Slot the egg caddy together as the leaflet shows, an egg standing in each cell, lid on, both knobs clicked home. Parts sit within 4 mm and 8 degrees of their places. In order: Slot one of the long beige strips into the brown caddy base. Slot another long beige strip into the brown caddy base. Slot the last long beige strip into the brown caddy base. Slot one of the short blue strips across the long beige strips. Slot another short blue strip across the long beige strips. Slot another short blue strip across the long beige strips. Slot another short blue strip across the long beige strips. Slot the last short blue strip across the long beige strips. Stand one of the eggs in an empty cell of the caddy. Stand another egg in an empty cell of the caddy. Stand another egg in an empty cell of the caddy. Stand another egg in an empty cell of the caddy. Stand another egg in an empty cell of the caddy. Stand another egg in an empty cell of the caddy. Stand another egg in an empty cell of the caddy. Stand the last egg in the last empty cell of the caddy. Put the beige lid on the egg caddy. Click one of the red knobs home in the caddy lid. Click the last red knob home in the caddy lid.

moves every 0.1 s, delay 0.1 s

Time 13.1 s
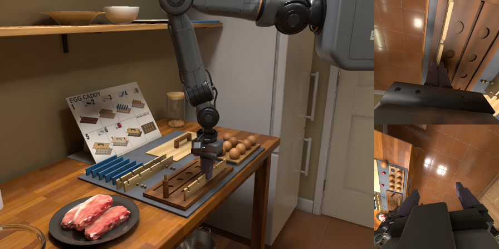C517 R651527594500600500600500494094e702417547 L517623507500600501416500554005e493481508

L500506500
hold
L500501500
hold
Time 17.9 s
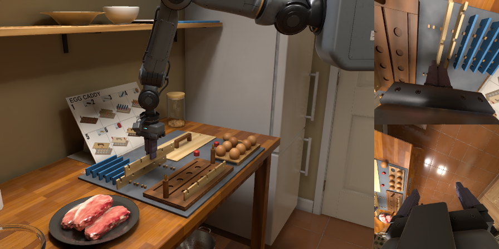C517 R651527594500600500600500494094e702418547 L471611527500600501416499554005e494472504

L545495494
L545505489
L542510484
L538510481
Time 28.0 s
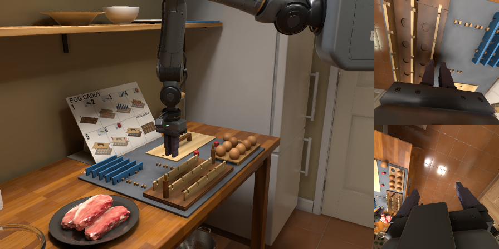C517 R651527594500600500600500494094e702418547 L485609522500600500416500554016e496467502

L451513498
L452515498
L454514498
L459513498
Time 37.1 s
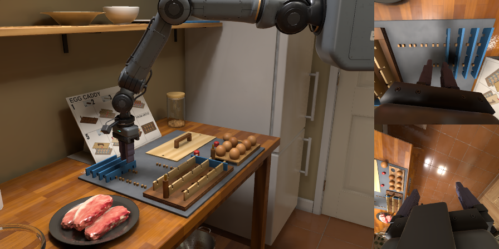C517 R651527594500600500600500494094e702418547 L444617527500600500426500567024e492487514

L481510496500491501500
L488511497500495501500
L494509498
hold
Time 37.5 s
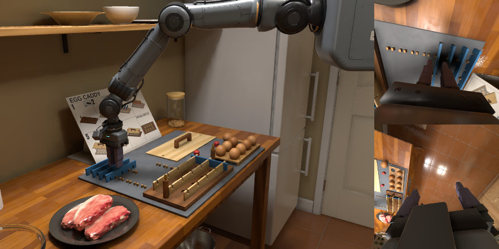C517 R651527594500600500600500494094e702418547 L436621525500600500416500555024e492496516

L499501500
hold
hold
L500507500
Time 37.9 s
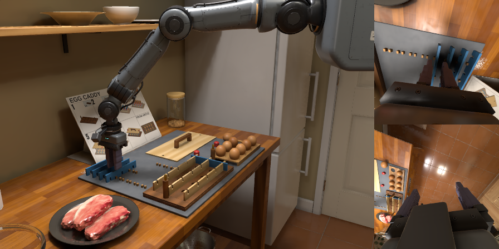C517 R651527594500600500600500494094e702418547 L435622525500600500416500554024e493498517

L500513500
L502515500
L500512500500500500476
L500508499
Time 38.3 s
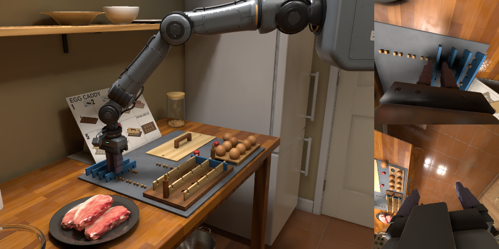C517 R651527594500600500600500494094e702418547 L435627525500600500416500554024e493504518

L500505499
hold
hold
hold
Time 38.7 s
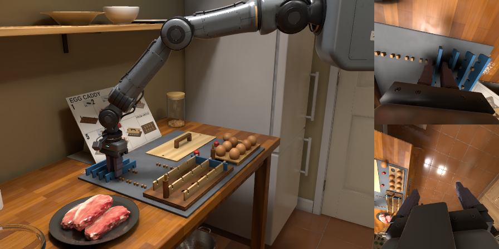C517 R651527594500600500600500494094e702418547 L435629525500600500416500555016e494505518

hold
hold
hold
L500488501
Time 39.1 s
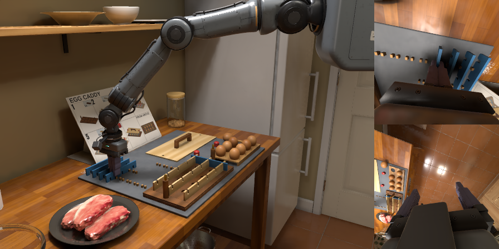C517 R651527594500600500600500494094e702418547 L435629525500600500416500555005e494505518

L500474501
L500461500
L504455500500502499500
L514456501500508499500
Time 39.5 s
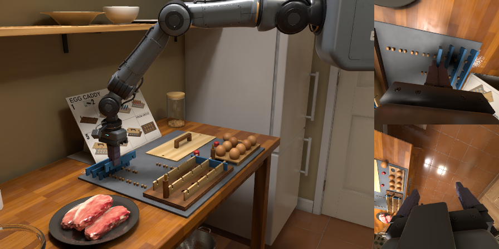C517 R651527594500600500600500494094e702418547 L435616525499600500416500555005e492494516

L525463502500514499500
L536478503500521499500e506461487
L541491504500527499500
L543498504499528500500
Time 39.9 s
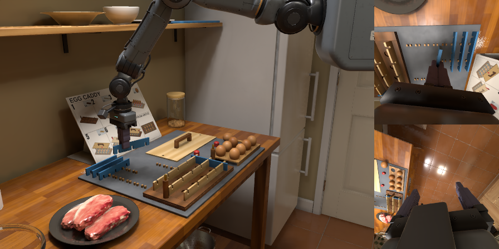C517 R651527594500600500600500494094e702418547 L447603526500600500433500574005e494474510

L543500503500528500500
L543501503500528499500
L543501504500529499500
L543500504500529500500
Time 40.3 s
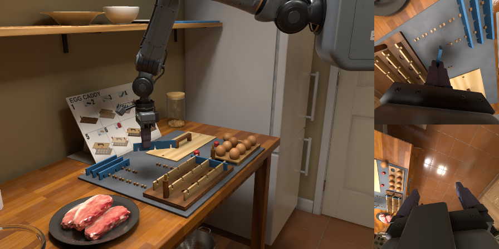C517 R651527594500600500600500494094e702417547 L466603528500600500471500596005e496466509

L543500504500528500500
L542501503500528499500
L542501504500528499500
L543501504500528500500
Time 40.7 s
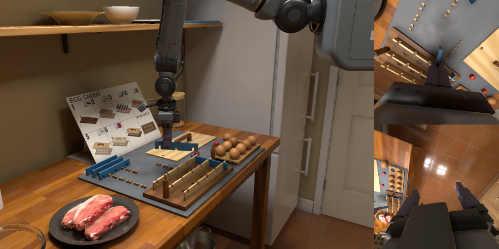C517 R651527594500600500600500494094e702417547 L485603529500600500514500599005e497461511

L542503504500527500500
L537508503500523499500
L530514502500518499500
L519519501500510500500
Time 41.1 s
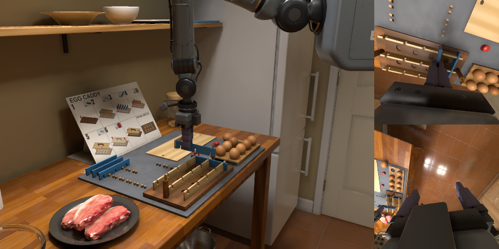C517 R651527594500600500600500494094e702417547 L504606531500600500552500585005e497463514

L509522500
L502519500
L500514500
L499507500
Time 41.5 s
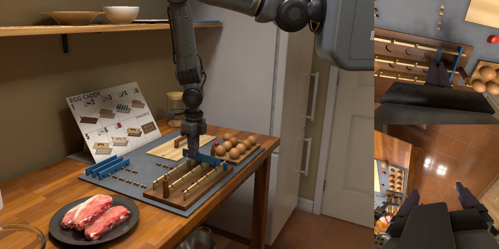C517 R651527594500600500600500494094e702417547 L506614531500600500555500584005e495470515

hold
L500500500
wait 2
L500500500498500498500
L500499500497500496500
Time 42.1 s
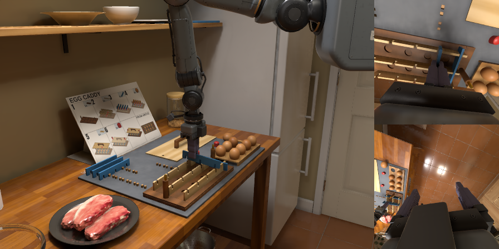C517 R651527594500600500600500494094e702417547 L506615531500600500554500584005e494472515

L500499500498500497500
hold
L500500500
hold
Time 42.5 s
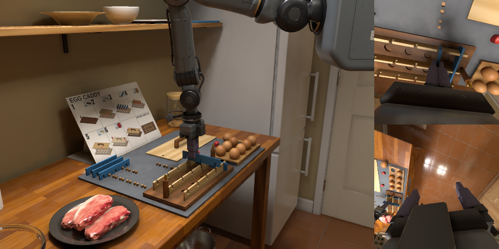C517 R651527594500600500600500494094e702417547 L506615531504600497554500584005e494472516

L500501500
L500507501
L500512501
L500512501
L500511500
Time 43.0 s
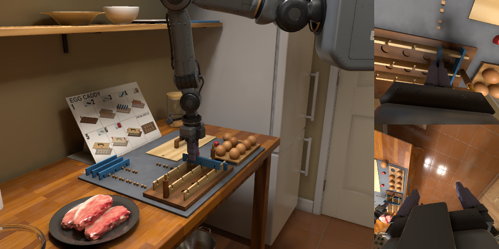C517 R651527594500600500600500494094e702417547 L506618532504600497554500584005e494475516

L500510500
L500510500
L500510500
L500510500
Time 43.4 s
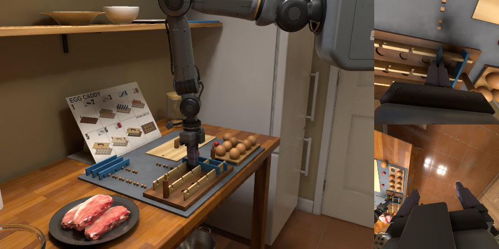C517 R651527594500600500600500494094e702417547 L506623532504600497554500584005e493480516

hold
L500501500
hold
hold
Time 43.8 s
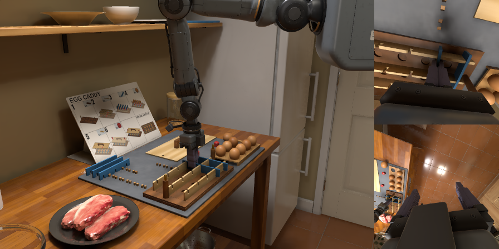C517 R651527594500600500600500494094e702417547 L506625532503600497554500584005e493482517

hold
L500501500500500500510
L500501500500500500509
hold
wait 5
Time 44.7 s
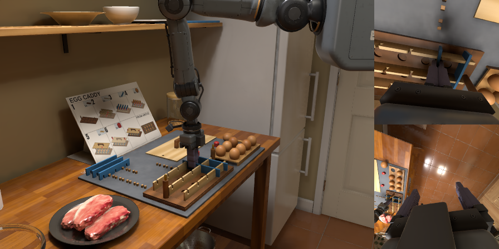C517 R651527594500600500600500494094e702417547 L506625532503600497554500584005e493482517

hold
hold
L500495500
L500482500
